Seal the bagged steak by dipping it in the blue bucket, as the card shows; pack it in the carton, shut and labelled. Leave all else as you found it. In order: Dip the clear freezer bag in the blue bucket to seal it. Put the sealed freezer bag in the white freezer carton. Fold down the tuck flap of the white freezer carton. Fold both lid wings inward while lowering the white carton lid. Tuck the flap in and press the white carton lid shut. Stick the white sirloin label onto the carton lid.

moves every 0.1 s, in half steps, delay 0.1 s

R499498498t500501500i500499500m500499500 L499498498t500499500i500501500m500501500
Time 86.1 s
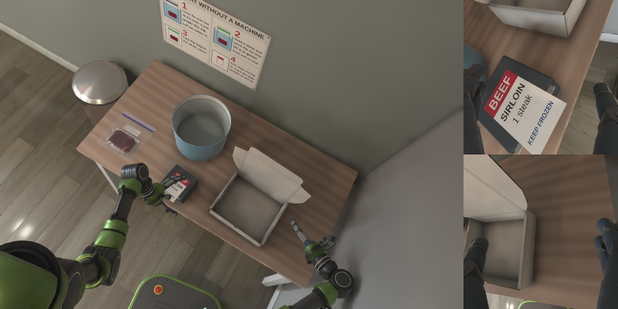C566 R610820311507571570584533458126t500425646i512574647m488574647e546773223 L486845351571568518485540409126t500575645i512426647m488426647e436772276

R497472499t500509500i500491500m500491500 L499472498t500491500i500509500m500509500
R497432499t500512500i500488500m500488500 L497430499t500488500i500512500m500512500
R487404501501498497500t500511500i500489500m500489500 L493402499499496498500t500489500i500511500m500511500
R470400501503496497500t500510499i500490499m500490499 L485396500498488496500t500489500i500511500m500511500
R443416508504490494500t500511500i500489500m500489500 L473412502497478493500t500489500i500511500m500511500
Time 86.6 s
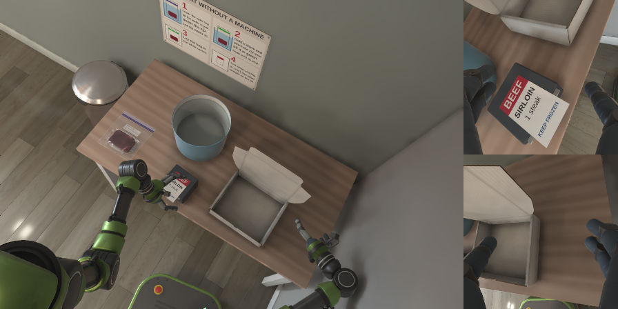C566 R609809311507571570585533458107t500437646i512561647m488561647e545773222 L485833351570568519486539409108t500563646i512438647m488438647e435772273

R419434514504486490500t500511500i500489500m500489500 L462428507496470491500t500489500i500511500m500511500
R397450518505482487500t500512500i500488500m500488500 L452442509495462489500t500489500i500511500m500511500
R389458519507482486500t500511500i500489500m500489500 L448448510497458486500t500489500i500511500m500511500
R385460521507480486500t500511500i500489500m500489500 L445452509497456486500t500489500i500511500m500511500
R385462519507480486500t500511500i500488500m500488500 L446452511497456486500t500489500i500511500m500511500
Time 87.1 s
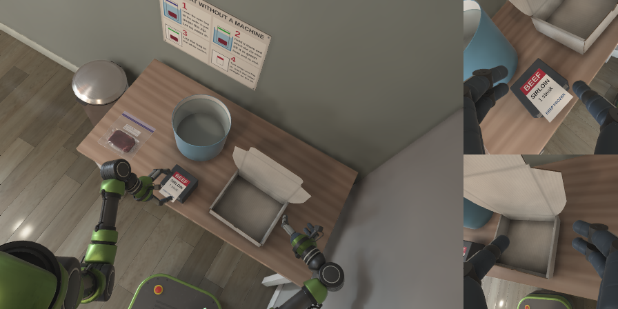C566 R590796315505568573591526469074t500454646i512545647m488545647e536774218 L476819354568564535512537408075t500547646i512455647m488455647e433774265

R385462519507480486500t500512500i500488500m500488500 L448452510495456487500t500489500i500512500m500512500
R385464519507480486500t500512500i500488500m500488500 L448452510495456487500t500488500i500512500m500512500
R385462521507480486500t500512500i500488500m500488500 L448452510495456487500t500488500i500512500m500512500
R385462521507480486500t500502500i500498500m500498500 L449452508497456486500t500494500i500504500m500504500
R385460521507480486500t500510497i500492498m500492498 L450450510497456486500t500490497i500508498m500508498
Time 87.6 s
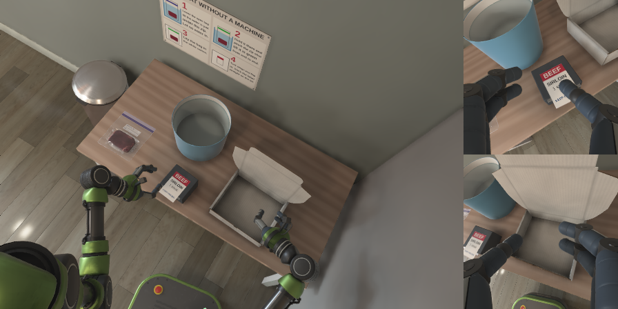C566 R565788320502564577597517484040t500471646i512528647m488528647e529773209 L464808357559560554545530416042t500530646i512471647m488471647e433774257

R385462519507480486500t500505500i500495500m500495500 L450452510497456486500t500495500i500505500m500505500
R385462519507480486500t500510497i500492498m500492498 L448450510495456487500t500492498i500507499m500507499
R385462519507480486500t500518494i500485496m500485496 L448452510495456487500t500483494i500514496m500514496
R385462521505480487500t500504499i500497499m500497499 L449450512495456487500t500495499i500504499m500504499
R387462520507480486500t500509497i500492498m500492498 L450452510497456486500t500504502i500498501m500498501
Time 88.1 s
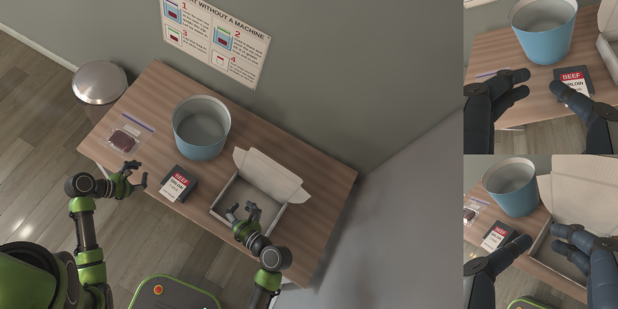C566 R539780325497561579600506499014t500485642i512517644m488517644e530773203 L453798360544557569573522435016t500515642i512482645m488482645e434773250

R411468515506484489500t500490504i500507503m500507503 L450452510497456488500t500510504
R448480506 L450450510497456488500
L450450510495456489500
R497498497 L451450512495456487500
L451450512495456487500
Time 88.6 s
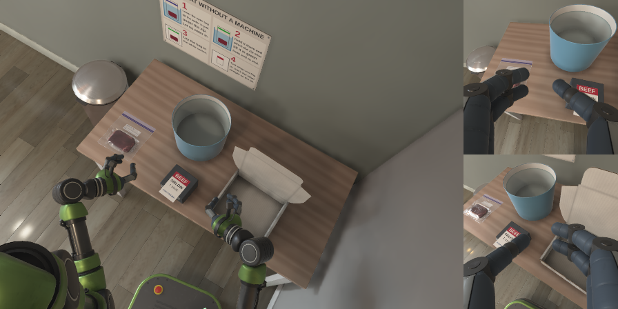C566 R525775328495559581600500507027t500478645i512522647m488522647e533773204 L441787363525557579592512463028t500523645i512478646m488478646e436773246

L449450512497456486500
L449450512497456488500
L451452512497456488500
L460462508496466491500
L477476503498480494500
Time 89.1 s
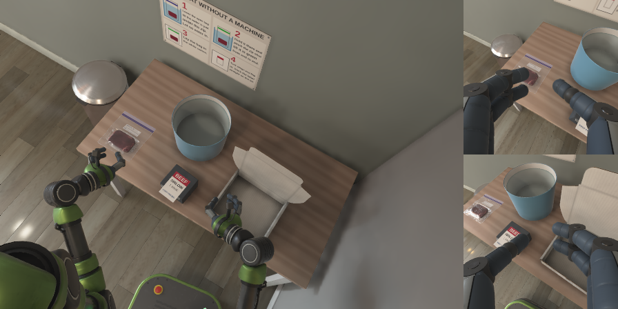C566 R525775328494559581600500507028t500477645i512522647m488522647e533773204 L430777366503558581600502495029t500523645i512478646m488478646e437773245

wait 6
R498498496 L498498496
hold
hold
R501498497
hold
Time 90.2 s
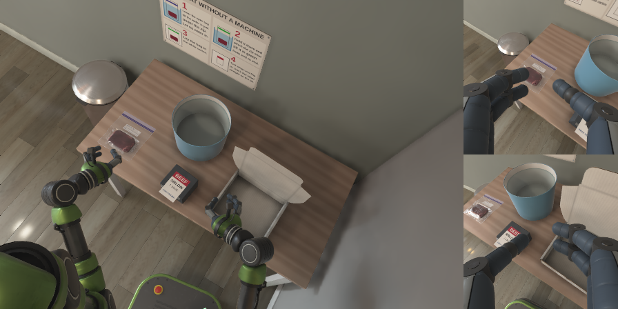C566 R525775328494559581600500507028t500477645i512522647m488522647e533773204 L428775366500559581600500500029t500523645i512478646m488478646e437773245

hold
B501503499
B504509498
L499500498 B508518496
B511528494
B515537491
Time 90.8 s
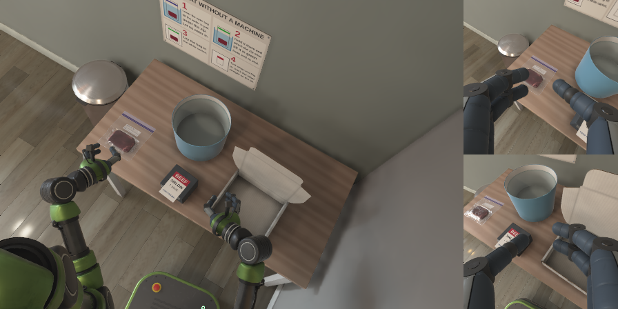C566 R523774330495558581600500506028t500477645i512522647m488522647e530773207 L426774370500558581600501499029t500523645i512478646m488478646e434773248

B519545490
B522551488
B523556487
B525560486
B526562486
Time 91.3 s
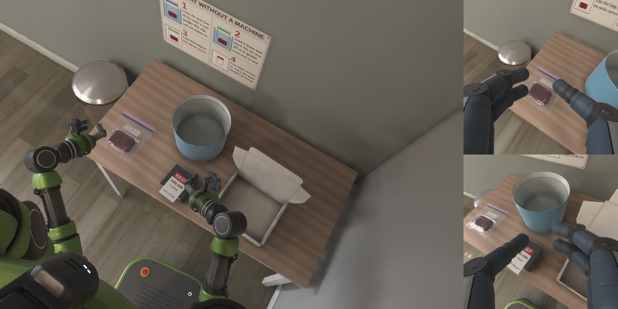C566 R507775349498558581600500502028t500477645i512522647m488522647e511773223 L412775393504559581600500495029t500523645i512478646m488478646e417773269

B527564485
B527564485
B527563485
B525560486
B523556487
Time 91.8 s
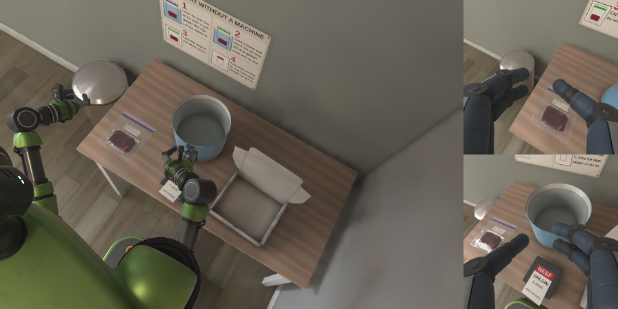C566 R488775374503559581600500497028t500477645i512522647m488522647e485773247 L395775422508559580599500490029t500523645i512478646m488478646e394773298

B521551489
B518544490
B515536491
B512528493
B508519496
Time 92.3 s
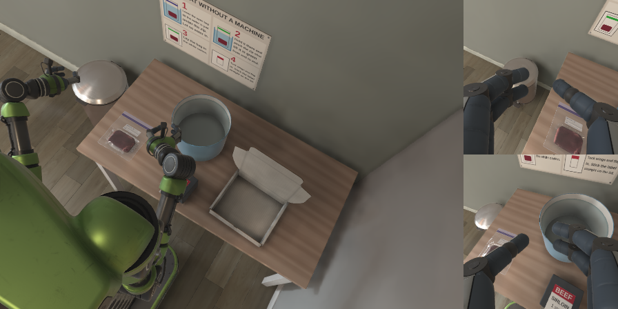C566 R475775391506559581600500493028t500477645i512522647m488522647e467773266 L385775444512559580599500486029t500523645i512478646m488478646e377773321

B504510498
hold
hold
hold
hold
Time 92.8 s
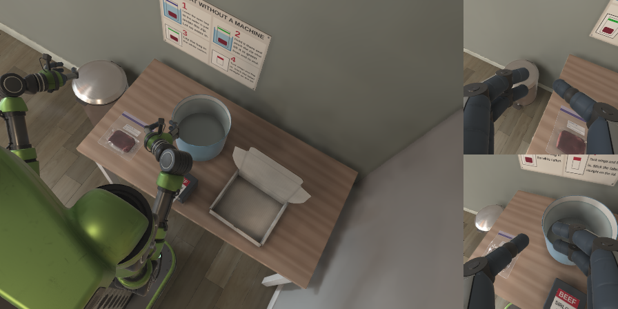C566 R474775393506558581600500492028t500477645i512522647m488522647e463773270 L384774446512559580599500485029t500523645i512478646m488478646e374773325

hold
hold
hold
hold
hold
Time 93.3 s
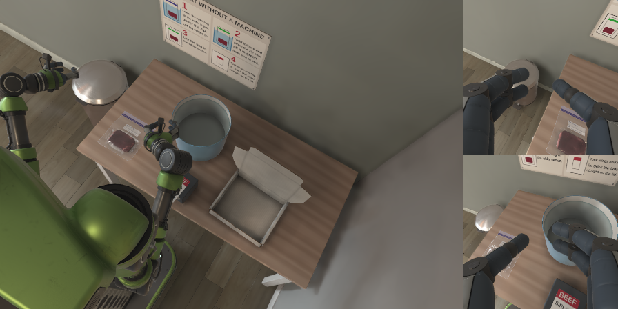C566 R474775394506559581600500492028t500477645i512522647m488522647e463773271 L383775447512559580599500485029t500523645i512478646m488478646e374773326

L504504494
L521534489498506501500
L540572481498510501500
L555598475496514502500
L560606473496516502500
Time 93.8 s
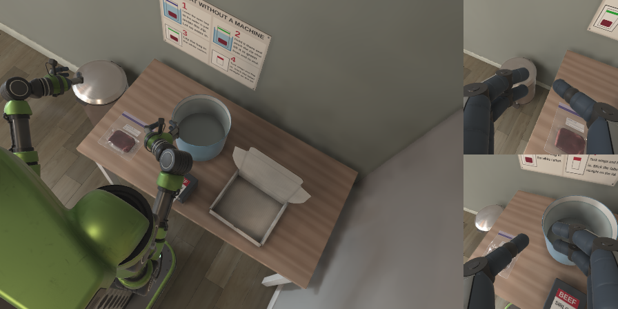C566 R474775394506559581600500492028t500477645i512522647m488522647e463773271 L388782445514560579598500482029t500523645i512478646m488478646e374772323

L562606472496516502500
L562606472496516502500
L560606473496516502500
L560606473496516500500
L560606473496516500500
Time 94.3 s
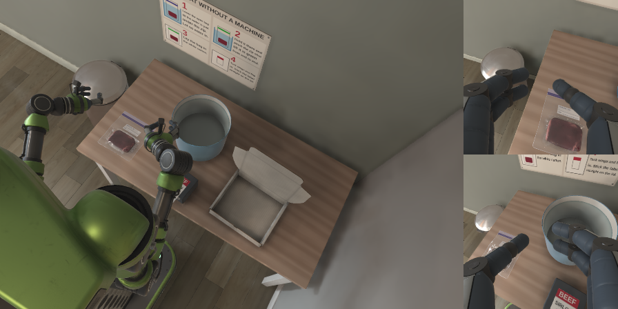C566 R474775394506558581600500492028t500477645i512522647m488522647e463773271 L402806440523562575595501470029t500523645i512478646m488478646e372771317

L560606473496516500500
L561606475496516502500
L561606475496516502500
L561606475496516502500
L560606473496516502500
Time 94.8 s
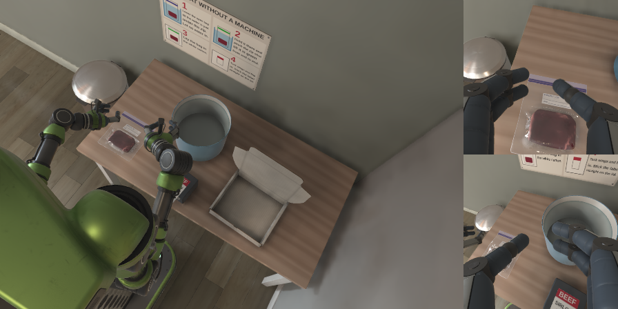C566 R474775394506559581600500492028t500477645i512522647m488522647e463773271 L415830434531564570591501459029t500523645i512478646m488478646e369772319

L560604473496516502500
L557600475494516500500
L540568481496512500500
L520534490
hold
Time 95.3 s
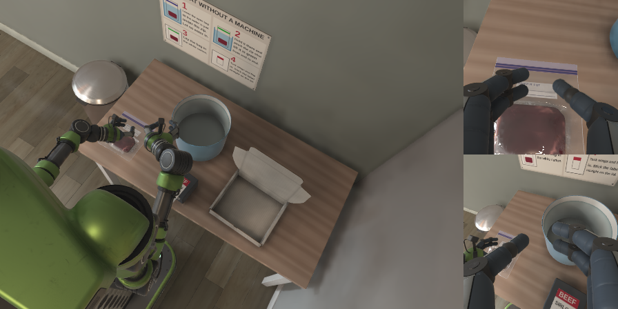C566 R474775394506559581600500492028t500477645i512522647m488522647e463773271 L427850430537567564586500450029t500523645i512478646m488478646e369773329

hold
hold
hold
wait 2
L498498501
hold
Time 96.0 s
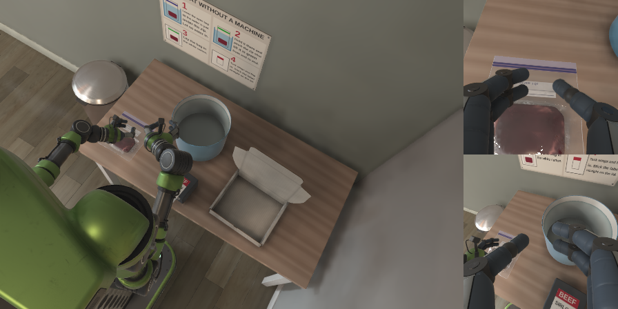C566 R474775394506559581600500492028t500477645i512522647m488522647e463773271 L428851429538567564586500449029t500523645i512478646m488478646e369773329

hold
hold
L494510526
L486524555
L481532579
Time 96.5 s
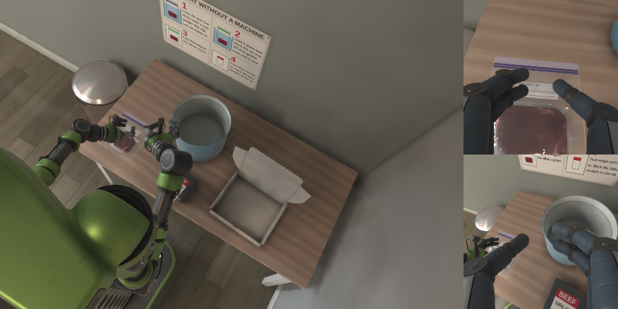C566 R474775394506558581600500492028t500477645i512522647m488522647e463773271 L427852432538567564586500449029t500523645i512478646m488478646e369773331

L480536584
L478536584
L480534577
L484530552
L493526525
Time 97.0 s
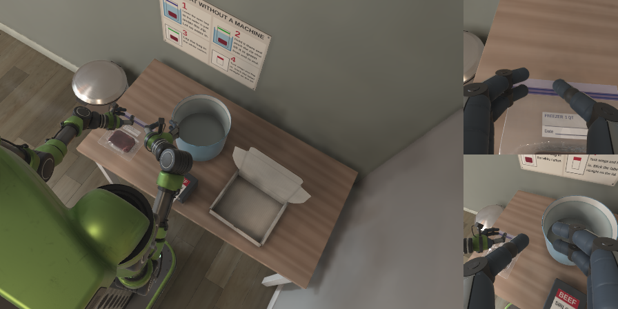C566 R474775394506559581600500492028t500477645i512522647m488522647e463773271 L423860450538567564586500449029t500523645i512478646m488478646e374773352

L498526505
L499524498
L501508497
L501490497
L510482492
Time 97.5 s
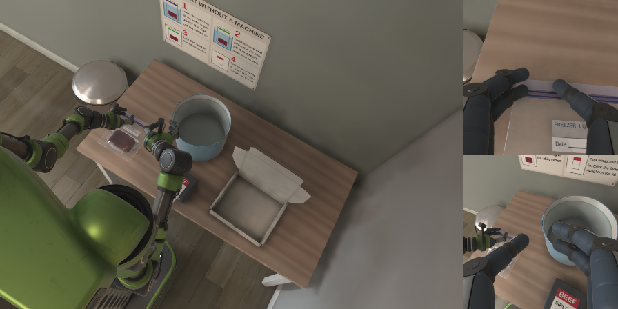C566 R474775394506559581600500492028t500477645i512522647m488522647e463773271 L422864452538567564586500449029t500523645i512478646m488478646e375771360

L516490487
L515506489
L508518493
L503506497
L502488499
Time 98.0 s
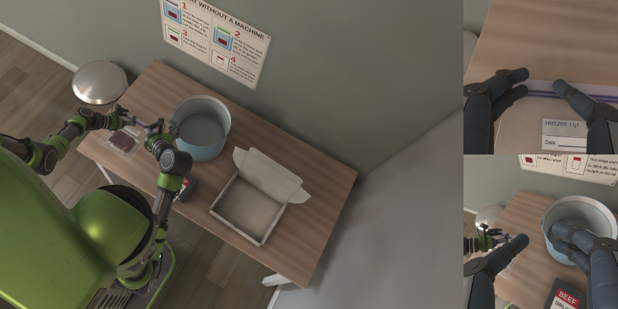C566 R474775394506558581600500492028t500477645i512522647m488522647e463773271 L425865450538567564586500449029t500523645i512478646m488478646e376772358

L508482494
L514488488
L514506488
L510518492
L504508498
